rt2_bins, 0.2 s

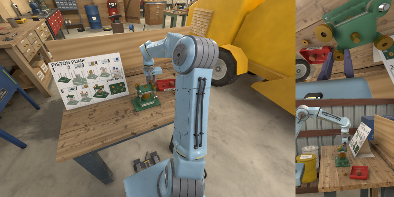R 572 -81 151, 0 0 -100, 15 99 0, 27. Base. Camera 16 153 573, 67 -28 -69, -38 -92 0

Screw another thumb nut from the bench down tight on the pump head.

0 132 126 128 129 127 45 192 128 128 128
